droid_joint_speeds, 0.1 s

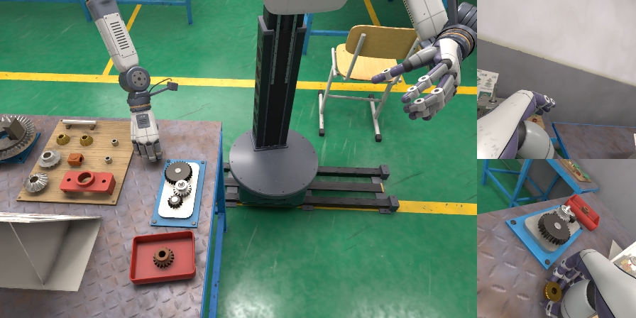R joints 62 93 -122 106 146 12 -62, 326 -487 776, 0 0 -100, 100 9 0, 24, tips 15 27 124, 22 67 126, 4 65 125, -12 60 121, -28 61 109. L joints 42 22 -28 107 -123 48 -132, 603 -5 1184, 9 -89 -44, -93 8 -36, 96, tips 15 12 123, 21 -106 124, 4 -106 125, -13 -107 122, -28 -104 102. Torso joints 753. Base. Camera 1004 -337 1547, -62 10 -78, 15 99 0

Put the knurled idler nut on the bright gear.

[-0.06, 0.09, 0.14, 0.08, 0.33, -0.05, -0.36, 0.90, 0.000, 0.000, 0.000, 0.000, 0.000, 0.000, 0.000, 0.000, 0.000, 0.000, 0.000, 0.000, 0.000, 0.000, 0.000, 0.00, 0.00, 0.00, 0.00, 0.00, 0.00, 0.00, 0.00, 0.000, 0.000, 0.000, 0.000, 0.000, 0.000, 0.000, 0.000, 0.000, 0.000, 0.000, 0.000, 0.000, 0.000, 0.000, 0.000, 0.000, 0.000, 0.00]
